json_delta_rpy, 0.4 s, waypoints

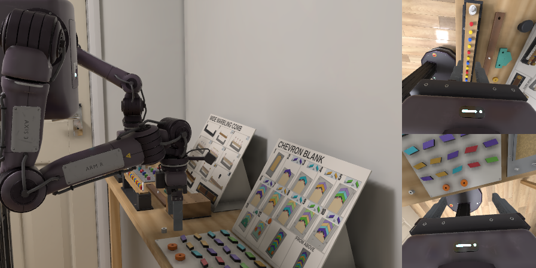R 361 -105 124, 0 0 -100, 0 -100 0, 110. L 287 500 121, 0 0 -100, 99 16 0, 29. Base. Camera 229 -1284 531, 16 97 -17, 99 -17 -1

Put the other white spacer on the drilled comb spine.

{"right": {"position": {"x": -0.6, "y": 0.0, "z": 0.3}, "rotation": {"roll": -0.1, "pitch": -0.1, "yaw": 0.0}}, "left": {"position": {"x": 26.2, "y": -143.4, "z": -14.1}, "rotation": {"roll": -0.2, "pitch": 0.0, "yaw": 0.0}}}
